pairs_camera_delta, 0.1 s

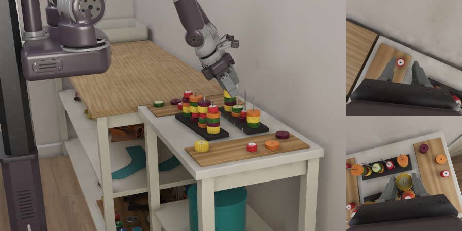R 186 -79 1699, 51 76 40, 27 30 -91, 41. L 220 -137 2009, 45 72 53, 53 26 -81, 45. Base. Camera 638, -4 -94 -33

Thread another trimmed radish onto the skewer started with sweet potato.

R: position x=+13 y=-21 z=+37 rotation rx=+0.3 ry=-2.5 rz=-0.7 grip=-3 | L: position x=+4 y=+20 z=+18 rotation rx=+0.2 ry=-0.5 rz=-0.2 | base forward=+0 left=+0 turn_left=+0.0
